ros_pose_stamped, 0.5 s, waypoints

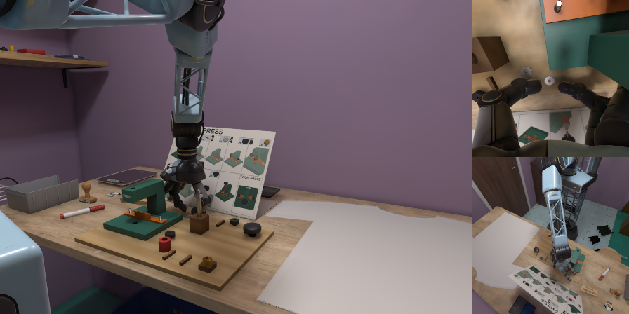R 746 485 28, 0 0 -100, -5 100 0, 28, tips 0 -27 158, 30 125 156, 0 24 160, -30 124 158. Base. Camera 140 -244 405, 73 65 -21, 66 -75 0
pose: {position: {x: 0.7458, y: 0.4850, z: 0.0282}, orientation: {x: -0.024, y: 1.000, z: 0.000, w: 0.001}}
gripper: {position: 0.0278}
thumb: {thumb_x: 0.0000, thumb_y: -0.0275, thumb_z: 0.1581}
index: {index_x: 0.0303, index_y: 0.1250, index_z: 0.1565}
middle: {middle_x: 0.0000, middle_y: 0.0236, middle_z: 0.1596}
ring: {ring_x: -0.0303, ring_y: 0.1238, ring_z: 0.1578}
base: {forward: 0.0000, left: 0.0000, turn_left: 0.000}

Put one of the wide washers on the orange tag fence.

pose: {position: {x: 0.7454, y: 0.4845, z: 0.0124}, orientation: {x: -0.024, y: 1.000, z: 0.004, w: 0.003}}
gripper: {position: 0.0240}
thumb: {thumb_x: 0.0000, thumb_y: -0.0255, thumb_z: 0.1579}
index: {index_x: 0.0303, index_y: 0.1250, index_z: 0.1575}
middle: {middle_x: 0.0000, middle_y: 0.0218, middle_z: 0.1600}
ring: {ring_x: -0.0303, ring_y: 0.1248, ring_z: 0.1566}
base: {forward: -0.0001, left: 0.0000, turn_left: 0.000}
